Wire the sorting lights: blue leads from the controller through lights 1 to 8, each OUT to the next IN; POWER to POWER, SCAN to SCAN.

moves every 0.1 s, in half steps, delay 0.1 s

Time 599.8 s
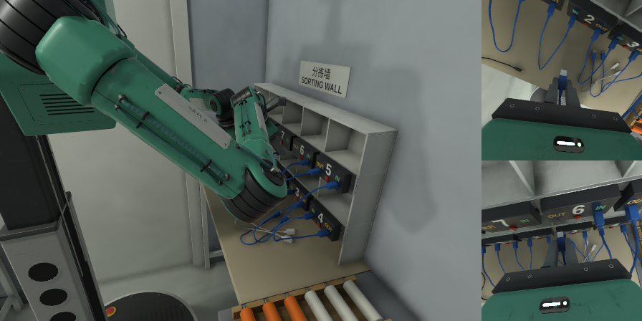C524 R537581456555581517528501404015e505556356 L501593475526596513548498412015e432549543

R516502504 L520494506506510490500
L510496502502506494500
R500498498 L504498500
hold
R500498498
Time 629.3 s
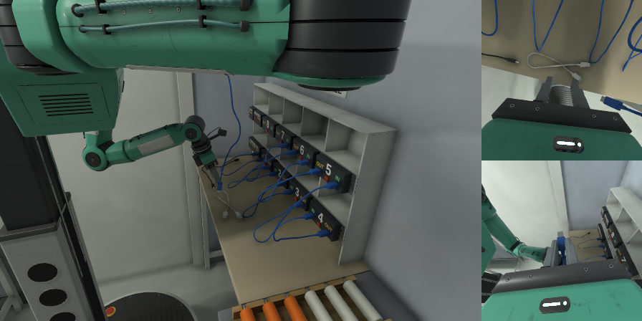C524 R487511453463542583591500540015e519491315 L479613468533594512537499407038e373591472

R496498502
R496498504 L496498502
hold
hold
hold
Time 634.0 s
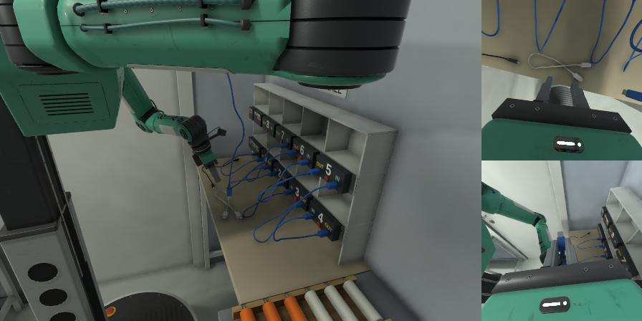C524 R487511453463542583591500540015e519491315 L479613468533594512537499407038e405569535

L498498502e563442547
Le545458529
hold
hold
hold
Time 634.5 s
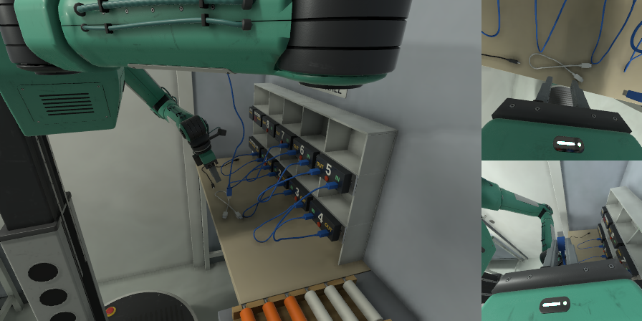C524 R487511453463542583591500541015e519491315 L479613469533594512537499407038e413561542

L498498500498496502500
L498496500496492506500
L498494498492484510500
L496492496488478514500
L496492496486474518500
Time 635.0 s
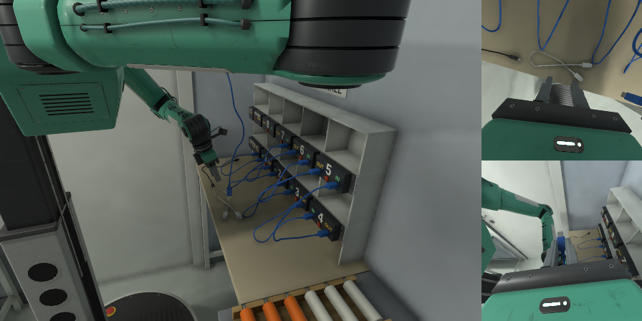C524 R487511453463542583591500540015e519491315 L479612468527596510544497410038e414562541

L496490498486472518500
L496488498486470520500
L496488496486470520500e512504490
L496490496486470520500
L496490498484470520500
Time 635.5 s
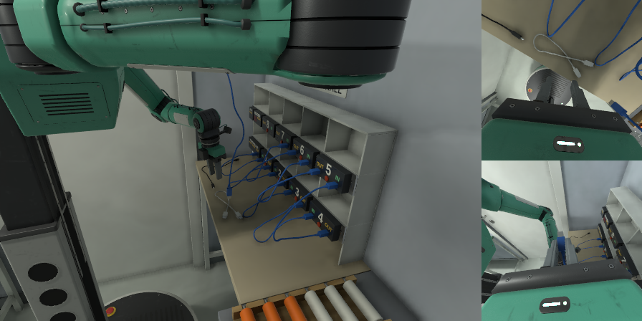C524 R487511453463542583591500540015e519491315 L478610468507600502566497425038e416564538

L496490498482472516500
L496490496480472512500
L496490496480470512500
L496490498478470512500
L498490496478472512500
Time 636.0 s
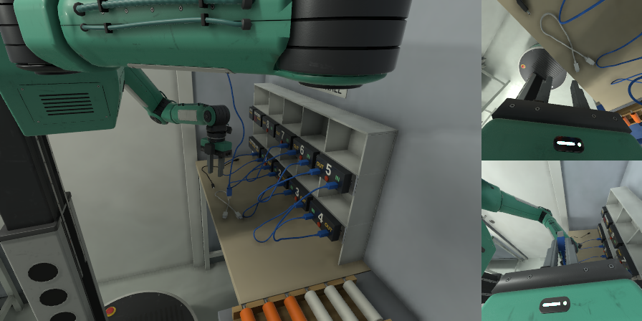C524 R487511453463542583591500540015e519491315 L478607467494599485584497446038e412566536

L498490496478472510500
L498490494478470510500
L498490494478470510500
L500492494476472509500
L502492492474472505500
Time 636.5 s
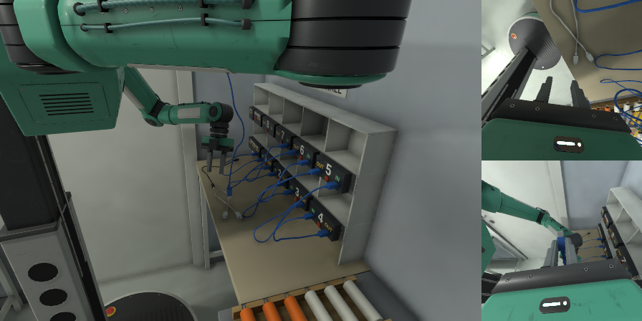C524 R487511453463542583591500540015e519491315 L478605466491593463596498471038e405569536

L504492490474472501500
L504492488474474499500
L504494488474472499500
L506494490474472499500
L506492488472472499500
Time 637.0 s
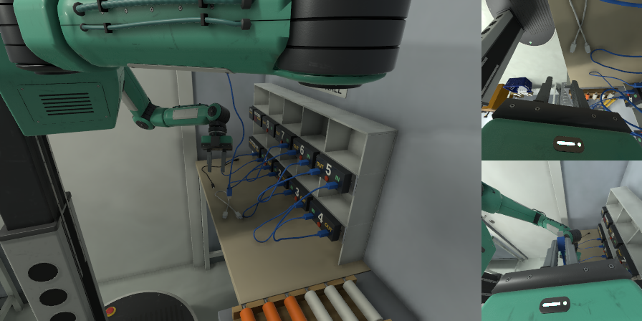C524 R487511453463542583591500540015e519491315 L479603463502581441600495497038e393572534

L508492488472474499500
L508494488472474499500
L508494488474472499500
L506494488474474501500
L508494486476476501500
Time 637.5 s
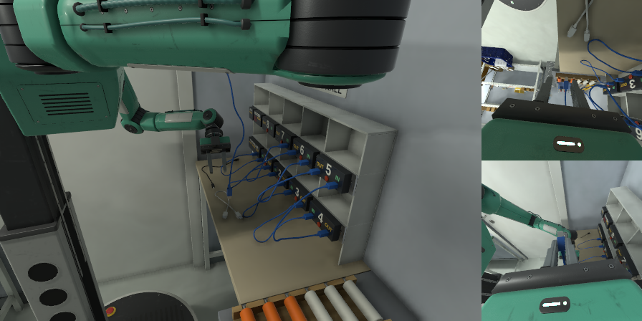C524 R487511453463542583591500540015e519491315 L482602461519564426597497522038e382576529

L509496476484484498500
L511498466492492498500
L513500458
L515502454
L513502452
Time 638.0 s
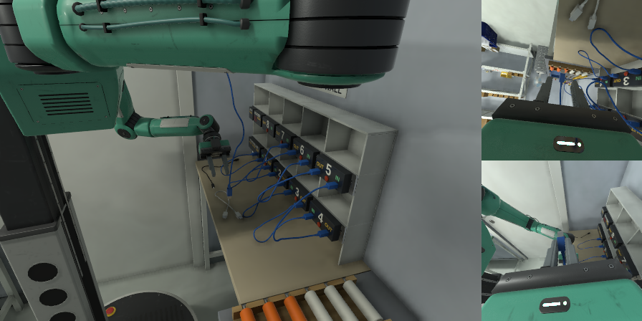C524 R487511453463542583591500540015e519491315 L485601453527556422595500532038e382580522

L513502452
L509502460
L505500472
L504500484
L500500492
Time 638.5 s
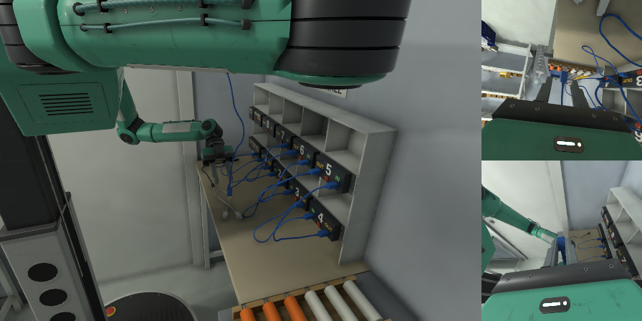C524 R487511453463542583591500540015e519491315 L488602443527556422595500532038e387582516

hold
L498498500
hold
hold
L504504494498498502500
L512508486496498504500
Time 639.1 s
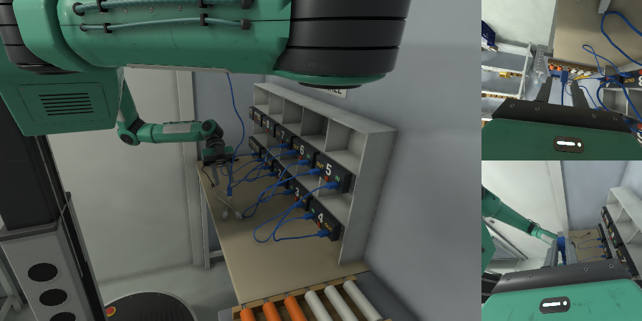C524 R487511453463542583591500540015e519491315 L489603442527556422595500532038e387583516

L515514476496500504500
L515514470
L511514472498500500500
L505510476
hold
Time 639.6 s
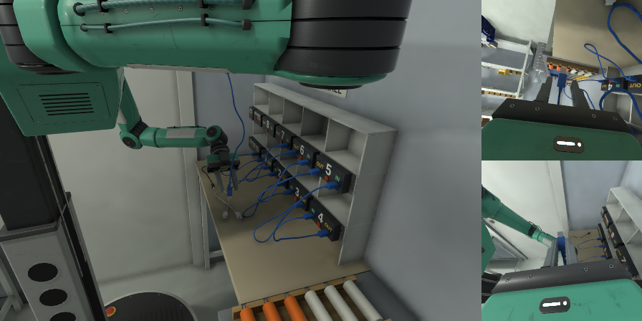C524 R487511453463542583591500540015e519491315 L493606435526555420595503532038e391585510

L498500496
hold
L498498500500500500462
hold
hold
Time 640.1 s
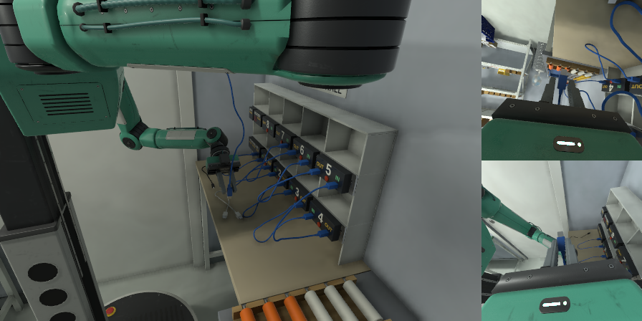C524 R487511453463542583591500540015e519491315 L493607435526555420595503532015e391585510

hold
hold
hold
R500506502500502500500 L498498510504504502500
R502514504500506498500 L497496524508508502500
R508528508496514498500 L495492544514512504500
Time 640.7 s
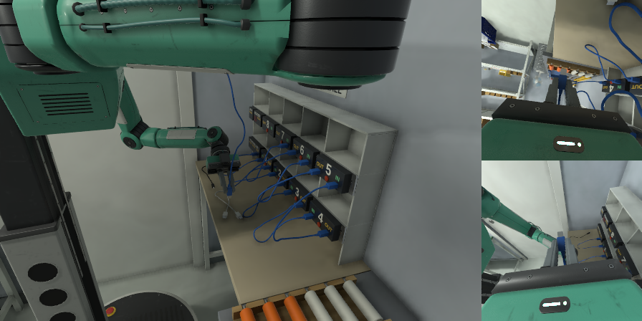C524 R488513453465542584592500539015e519491315 L493606437523557421595503530015e393584512

R512540510494520498500 L493488560520518506500
R514548512494524498500 L494486574526522505500
R516550512492526498500 L494486578528526503500
R516550512492526498500e509502524 L494486578528526503500
R516550512492526498500e510542520 L496486580528526503500e543458557
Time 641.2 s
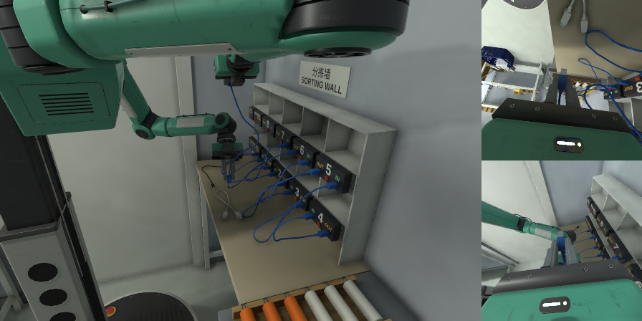C524 R492525456483547586598500519015e521486319 L492604455506574433599502511015e402576526

R516548512492528498500e508568520 L498488576528526501500e529472531
R516544512494528498500e506572522 L502488574528526499500e539456541
R516542512494528498500 L503492570528526499500
R516536514492528500500 L510492572528524497500
R516532518492530500500 L511496568528524495500
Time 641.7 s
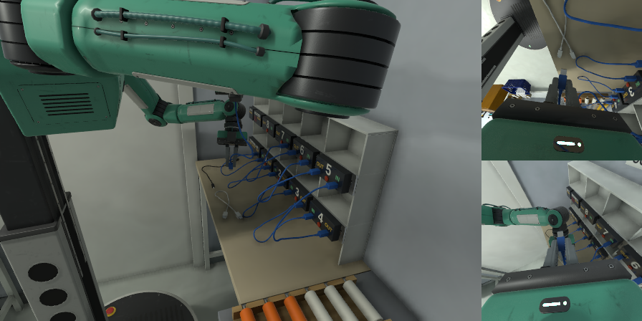C524 R497537460504553585600501495015e523503325 L493601474494589454599501489015e412566537

R514530518492530500500 L515496566528526493500
R514526516492530500500 L519498566528526493500
R514522516494530500500 L521500562526526491500
R512518516494530502500 L523500558526526491500
R512518518492530502500 L525500559526526489500
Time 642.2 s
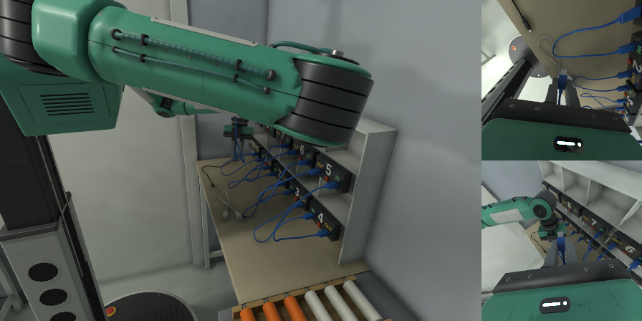C524 R502544465526559577595501468015e524514337 L499602491492597479594500466015e419558542

R514520520492530502500 L523496560526526487500
R514522520492530502500e505518558 L521494558524526487500
R514524520492530504500e501516562 L519488556524526485500
R514524522492530504500e499518564 L517484554522526486500
R515528524494532504500e495524566 L515478556522528486500
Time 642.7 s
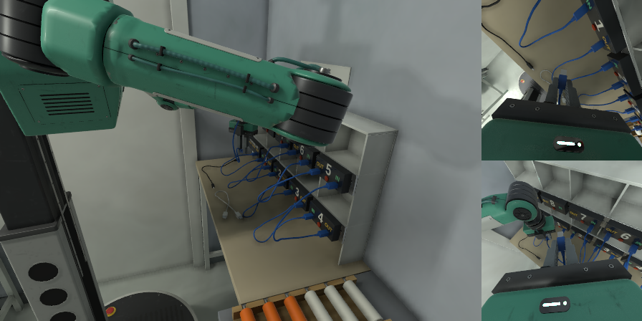C524 R506550471543565563582501443015e525519353 L505600506502600501583499444015e421551548

R515528524494530504500 L513476550520526486500
R510518514496518502500 L507482532512516490500
L500494510504506496500
R500500496500502500500
R498498496
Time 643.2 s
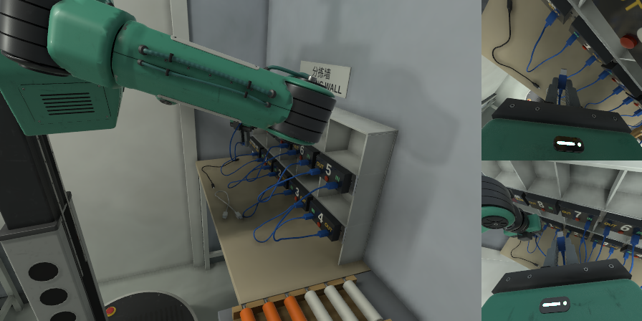C524 R509555474550568554573501432015e524522362 L507597514510599510575499434015e419547552

hold
hold
hold
R500498496 L500498496
hold
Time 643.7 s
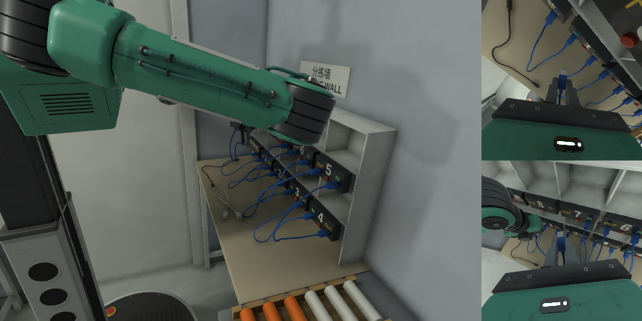C524 R509555474550568554573501432015e524522362 L507597514509599509575499434015e419547551

hold
L498496496
hold
L498498498
Le500514490
L500498498e493542468
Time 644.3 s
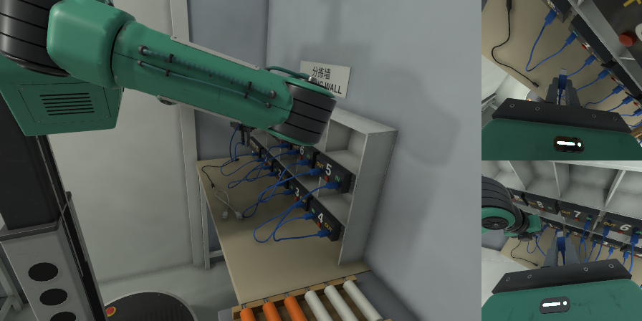C524 R509555474550568554573501432015e524522361 L507597513510599509575499434015e419548551

L500498496e489566448
Le489574436
R498498496 L498498496e493572432
Le496568426
L498498496e498564420
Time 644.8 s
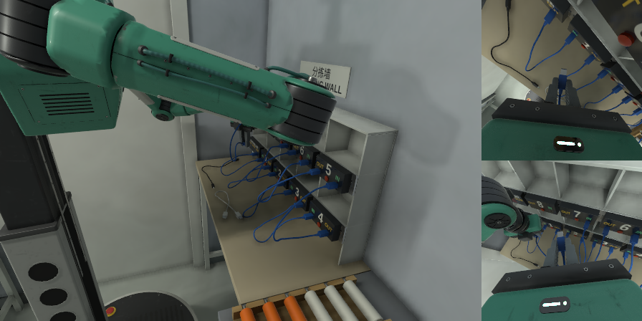C524 R509555474550568554573501432015e524522361 L507597513510599509575499434015e416566535

Le502558416
Le506552412
L500498496e510546408
Le514540406
Le516532406
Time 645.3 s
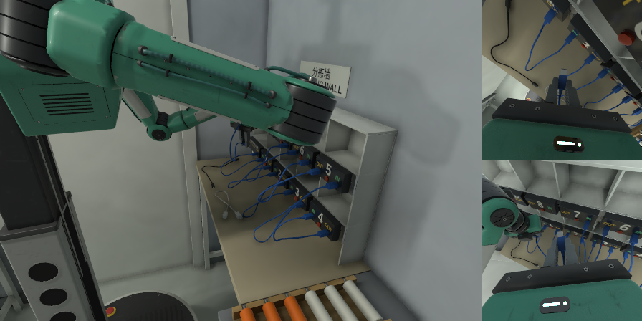C524 R509555474550568554573501432015e524522361 L507597513509599509576499435015e416579512

L500496498500502500500e518524410
Le515512440
L498498498
hold
hold
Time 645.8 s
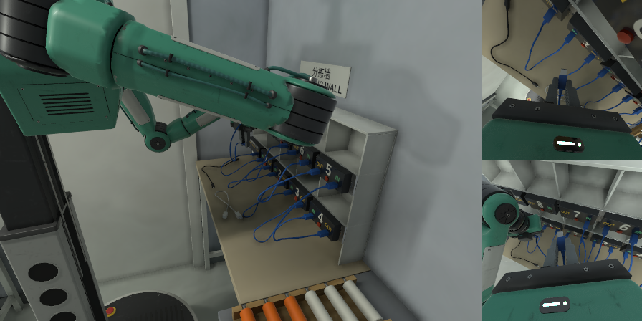C524 R509555474550568554573501432015e524522361 L507597513509599509575499434015e418583499

hold
R502506504498506502500 L502490508504506496500
R508514512498512502500 L504482520508512492500
R508518516498516502500 L505478526510514490500
R510520518496518504500 L503478528510516490500
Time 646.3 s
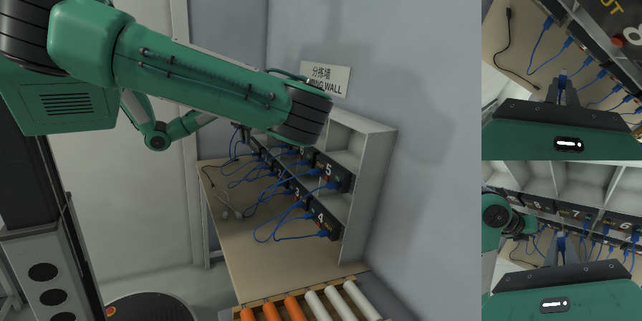C524 R511557476553569550568501427015e523524365 L508594517514598513571499429015e417582503

R512528522496524506500 L503470534512522488500
R521538528496530506500 L503462542514526484500
R525548535494534506500e479524564 L505460542514528480500
R529554539494534508500e475524569 L507464534514528478500
R533562541496534508500e471526567 L506470518512528480500
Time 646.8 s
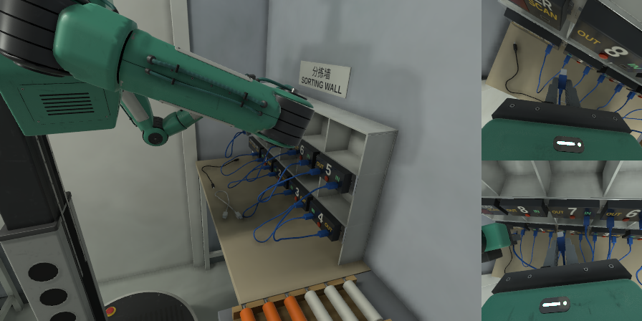C524 R517568484559575531546501411015e518530380 L509586527533593519552499415015e410581513

R539566541496534508500 L508476502512526480500
R543554535498526506500 L512484482510524480500
R545536527500516504500 L515488470508522482500
R534518513 L511490470506518488500
R522504504 L507494476504512492500
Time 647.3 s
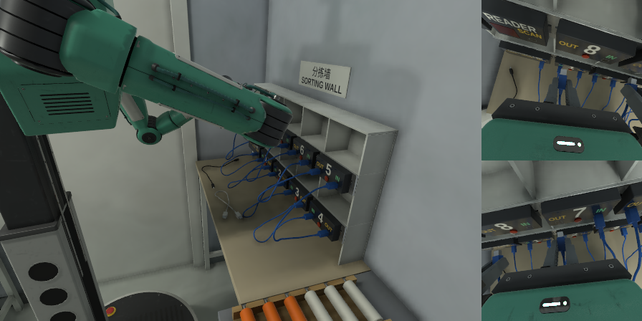C524 R527581493560578518528501404015e512535392 L512582523551585517533499406015e404581516

R512498500 L504496486
R504498500500500500500 L502496492500502498500
R500498500
hold
L498498498
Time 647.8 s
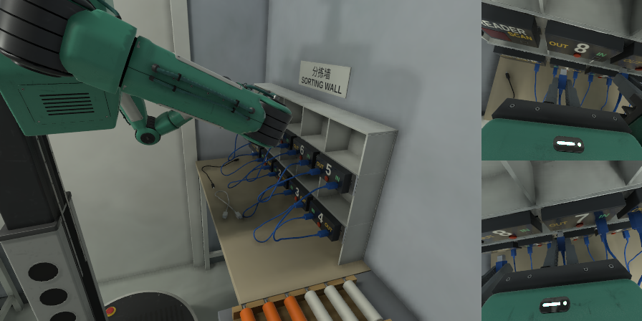C524 R529581494560578518528501404015e512535392 L513582522553583516531499405015e403581515

hold
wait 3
R498498494
hold
hold
hold
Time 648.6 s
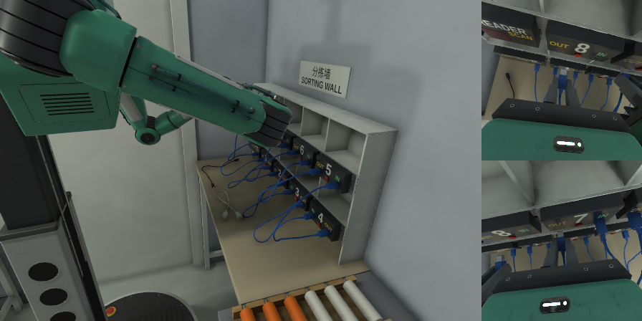C524 R529581493560578518528501404015e513535391 L513582522553583516531499405015e403581515

R502498500502500498500
R506498500502498496500
R512498500
R518498502
R522498504e502490506
R526500505e502490506
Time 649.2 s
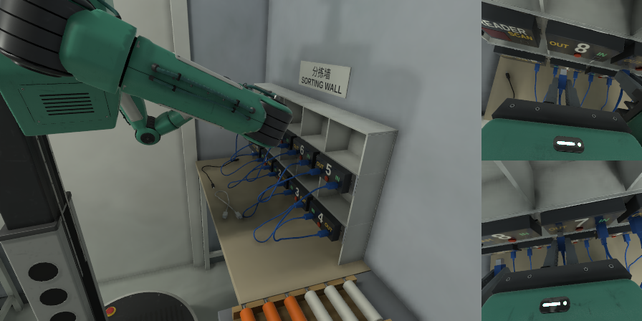C524 R532581494561577519529501404015e513534392 L513582522553583516531499405015e403581515

R530500505e502492506
R532502505e500496504
R532502505e500496502
hold
hold
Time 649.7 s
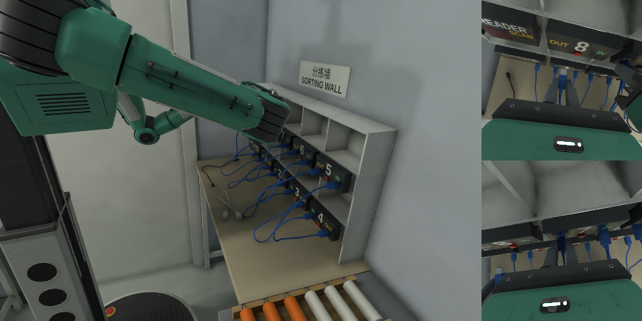C524 R534581495559578518529501404015e513533393 L512581521553583516531499405015e403581515

hold
R516500500
R508500498
R502500496
R496498494
R494498494
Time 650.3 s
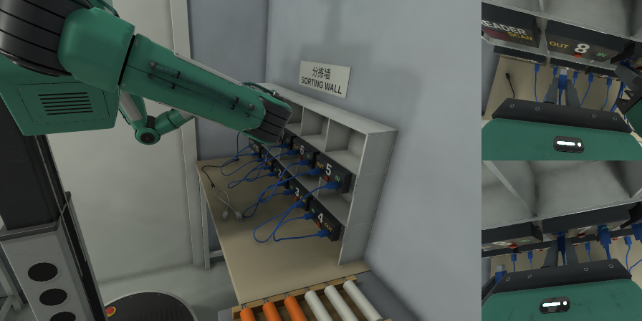C524 R534581495560578519529501404015e513533392 L513582522553583516531499405015e403581515

hold
hold
R496498494500500500511
hold
hold
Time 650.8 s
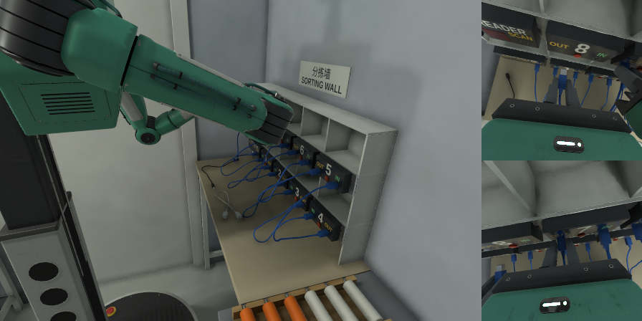C524 R534581495561577519529501404026e513534392 L513582522553583516531499405015e403581515

hold
R496492498 L500500496500502500500
R494482496 L498500492500502498500
R490470486500502502500 L498498482502504496500
R483464470500504504500 L497496468502504496500
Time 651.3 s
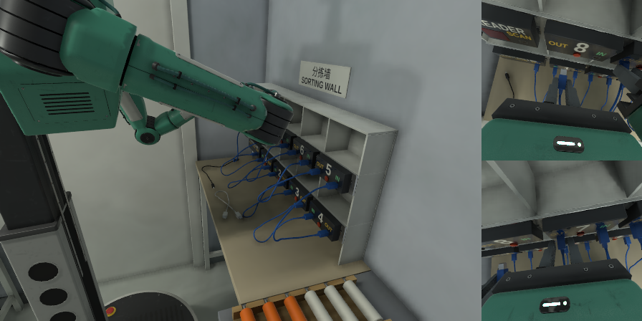C524 R533579495561577519528501404026e514533391 L513582521554583516530499405015e402582515

R479470448498506508500e517492468 L505496452502502496500
R480486420496508514500e519500446 L515494436
R486498416496510514500e515506442 L529494437
R493502432496510512500 L539496455
R497504458498508508500 L538500477
